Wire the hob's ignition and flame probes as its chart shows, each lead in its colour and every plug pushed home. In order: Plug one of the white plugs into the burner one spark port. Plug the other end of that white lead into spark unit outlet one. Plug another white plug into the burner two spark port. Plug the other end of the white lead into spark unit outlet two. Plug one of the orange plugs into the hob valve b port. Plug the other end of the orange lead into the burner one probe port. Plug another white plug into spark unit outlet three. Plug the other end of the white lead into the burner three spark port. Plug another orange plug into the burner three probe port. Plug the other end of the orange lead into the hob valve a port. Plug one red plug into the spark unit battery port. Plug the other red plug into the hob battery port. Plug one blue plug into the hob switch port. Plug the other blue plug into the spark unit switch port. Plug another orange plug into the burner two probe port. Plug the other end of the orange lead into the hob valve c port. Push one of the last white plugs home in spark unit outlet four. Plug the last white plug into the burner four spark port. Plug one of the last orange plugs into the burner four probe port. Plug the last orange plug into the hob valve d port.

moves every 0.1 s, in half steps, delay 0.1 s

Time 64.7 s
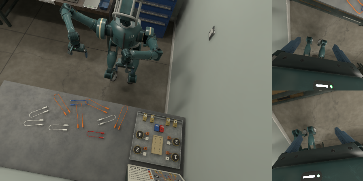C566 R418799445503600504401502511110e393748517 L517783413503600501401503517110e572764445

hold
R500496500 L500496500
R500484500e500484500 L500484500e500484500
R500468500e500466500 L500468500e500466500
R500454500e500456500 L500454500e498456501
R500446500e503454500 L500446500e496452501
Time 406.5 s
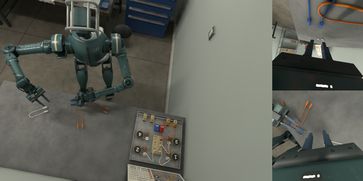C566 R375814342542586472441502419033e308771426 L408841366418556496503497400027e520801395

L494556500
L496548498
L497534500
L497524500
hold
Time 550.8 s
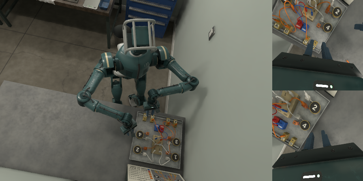C566 R529817296517597481419502441026e450758340 L569801335510592463401506487027e631754381

R449494523515530508500
R456498522515530508500
R460500521514530507497
R459502522515530505500
R460504524515530505500
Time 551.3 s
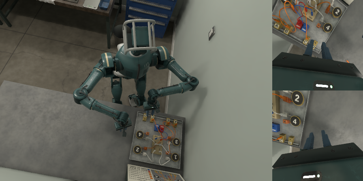C566 R515816303506599491406502467027e445755343 L569801334510592463401505487027e631754381

R461504523514530504500
R464504523515530503500
R467506523515530503500
R468506525514530501500
R470506523514528501500
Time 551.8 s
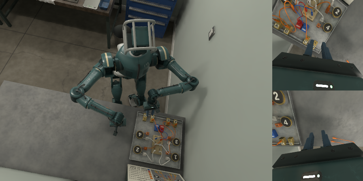C566 R504818310502600504400502496027e439756346 L569801334510592463401506487027e631754381

R471508525514530498500e478500514
R474508525514530498500 Le501492502
R473508523514530498500
R476508524513530497500
R476508524515530495500
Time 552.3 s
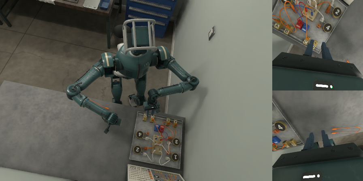C566 R496820318507598516403502525027e432757350 L569801335510592463401506487027e631753381

R478508524515530495500
R480508525513530494500
R481508524513530494500
R481508524513530494500
R483510523512528492500
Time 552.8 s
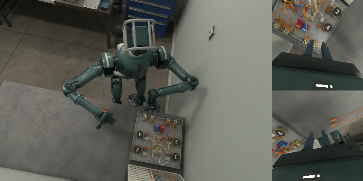C566 R491822326518595525415502552027e424760356 L569801335510592463401506487027e631753381

R484510522511530491500
R486510520511530491500
R486510520511530491500
R486510520511530491500
R486510520511530488500
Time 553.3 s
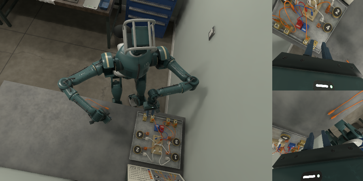C566 R487825332534590527434502575027e415764365 L569801334510592463401505487027e631753381

R487510519508530488500
R487510519508530488500
R484510519508530488500
R484510519507530486500
R487512519505528485500
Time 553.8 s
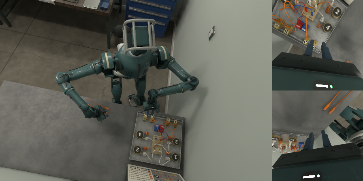C566 R484828338551583522458502591027e407768377 L569801334510592463401505487027e631753381

R487512516505528485500
R487514516504530486500
R490514516504530486500
R490516516504530486500
R492520515503530485500
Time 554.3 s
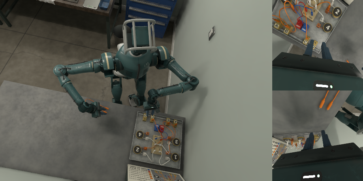C566 R482831343567574508486502599027e401770393 L569801335510592463401506487027e631753381

R492522515500530484500
R492522515500530484500e494508558
R495526515500530487500
R499530514498530486500
R500538513498530486500
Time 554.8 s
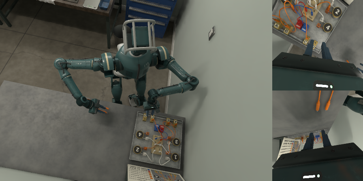C566 R481838346576564488515502599027e398771408 L569801335510592463401506487027e631754381

R500546513498528486500
R499554511497524490500e501514520
R499556508496520493500
R500546506498514494500
R501532504499510496500
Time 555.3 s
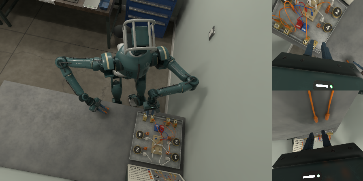C566 R482851348577555468537501593027e398774414 L569801335510592463401506487027e631753381

R500516503
hold
hold
hold
R500504500
R500510500
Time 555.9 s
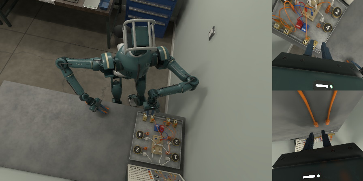C566 R482854348577554466540501592027e398776415 L569801335510592463401506487027e631753381

R500516500
R500518500
R500520503e500492476
R500520503
R498518501501500502500
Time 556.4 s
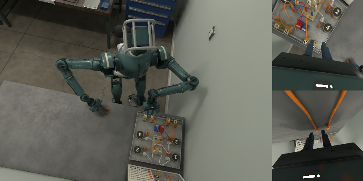C566 R482858349577553466540501592027e399777412 L569801335510592463401506487027e631753381

R500512500
R500506500
hold
hold
hold
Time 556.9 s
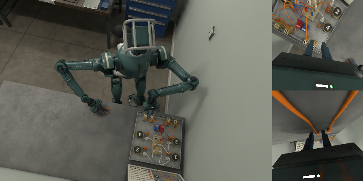C566 R482861349577554466540501592027e399774406 L569801335510592463401506487027e631753381

R500500500500500500473
hold
hold
hold
hold
hold
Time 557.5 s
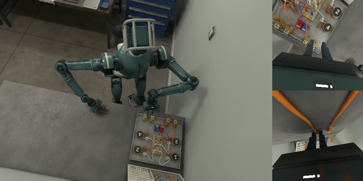C566 R482861349577554466540501592011e399774406 L569801335510592463401506487027e631753381

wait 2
R500492500
R502482499
R502474499 L497500500
R502466499 L496500501500502500500
R502456499 L494500500
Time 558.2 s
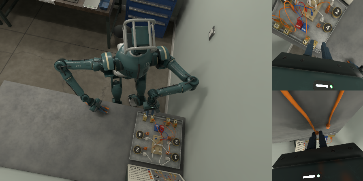C566 R482856349577554466540501592011e398772408 L569801334510592463401506487027e631753381

R504450499 L493500501500502500504
R504448499 L493500501500502500500
R503448497 L491500502500502500500
R505448496 L490500501500504500497
R506448495500498497500e501486520 L490500501
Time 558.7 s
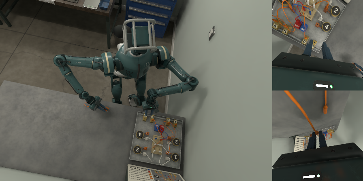C566 R483843348577554466540501592011e398765413 L567801335509592463401506489031e630753380

R506448495 L490500501498504501500
R506448495499496498500 L490500501497504500500
R506448495500494500500 L490502501497504500500
R506448495 L487504500499504498500
R507450496500496497500 L487502500500506500500
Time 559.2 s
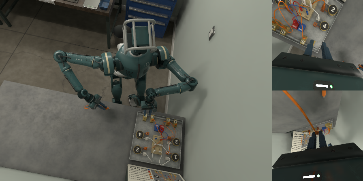C566 R484828347578554469537500593010e399761417 L564802335508592461400505493028e629753379

R506450495499494498500 L487502500498506501500
R506446492499492498500 L487502500497506500500
R508446493499492498500e500506503 L486504502497506500504
R508450493500494497500 L487502500497506500500
R509448492500494497500 L487502500497506500497
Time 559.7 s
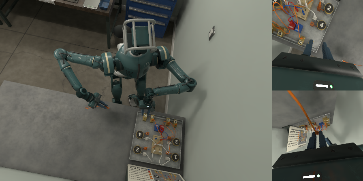C566 R486814346581553473532500595010e399760419 L560803335506591459400506499032e627754378

R509450492499494498500 L486504502497506500500
R508450493499494498500 L484504500497506500500
R508448493499494498500 L484504500497506500500
R509448492499492498500 L486504502498506501503
R509450492500494497500 L486504502498506501500
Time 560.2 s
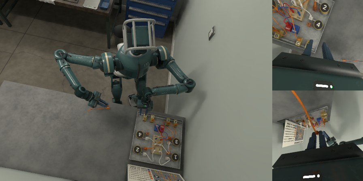C566 R488799344583552477526501597010e399761417 L556803335503590457400506504033e625754376

R509450492500494497500 L483504502497506500495
R508450493 L483504502497508500500
R506448492499496498500 L483504502497508500500
R508448493500494497500e499514472 L483506502497506500500
R509448492500494497500 L480506501498506501500
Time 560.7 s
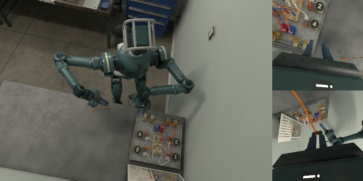C566 R491785342584550482521500598010e398762412 L552805335500589454401506511030e623755375

R509450492500496497500 L480508501498508501500
R509450492500496497500 L483508502497508500500
R508448491497494497500 L481508503497508500500
R508448491497494497500 L480510501497508500504
R509450492500496497500 L479510500497508500500
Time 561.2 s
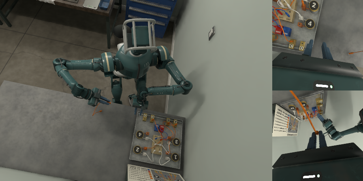C566 R493771340586548486516500599010e399764402 L547807335497588453402506518031e620756373

R509450492500496497500 L479510500498508501500
R509448489500494497500 L479510503498508501500
R510448487499494496500 L477510501497508500500
R511450485499496496500 L477510501496508501500e485500495
R514452485500496497500 L479510503497508503503
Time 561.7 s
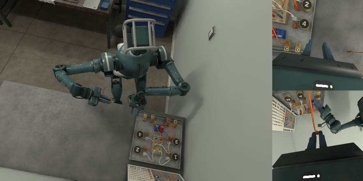C566 R496756337588546490511500599010e402766390 L540810335493587451403506525034e616758371

R515452484500494497500 L479508503498508501500
R514454480500492497500 L477510501497508500495
R514456477500494497500 L477510501497508500500
R518458474500494497500 L479510503498508501500
R518460472499494498500 L480508501498506501500
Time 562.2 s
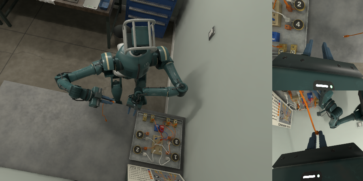C566 R500743332590544495505499600010e409765374 L534812335488586450406506532032e613759370

R519462470499494498500 L480508501497506500500
R518464469500496497500 L479510503497508500500
R518466466499496496500 L480510504498506501500
R520468465500494497500 L481508503497506503500
R520470465500494497500 L480508501497506503500
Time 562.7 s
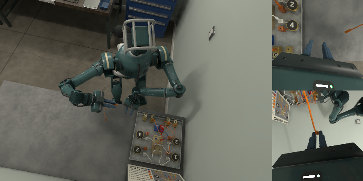C566 R505733323591541500500500600010e419762360 L529815336485584449408506538032e609761368

R518474469499496498500 L483508502498506501500
R515478474499496498500 L486506502
R510482481 L490504501500504500500
R507490486502498499500 L492504499
R503494495
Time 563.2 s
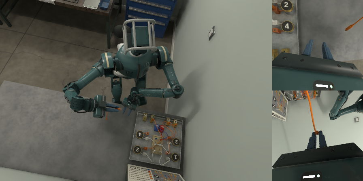C566 R509727316591540504495500600010e429757352 L525817336482584448409506542032e607763367

R502498499
hold
hold
hold
hold
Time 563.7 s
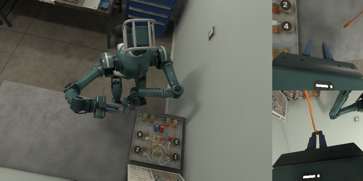C566 R509727316592540505495499600010e430757352 L524817336482584449410506542032e606763367

hold
hold
hold
hold
hold
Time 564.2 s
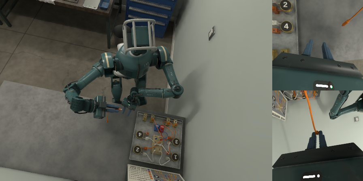C566 R509727316592540505495499600010e430757352 L524817336482584449410506542032e606763367

hold
hold
hold
hold
hold
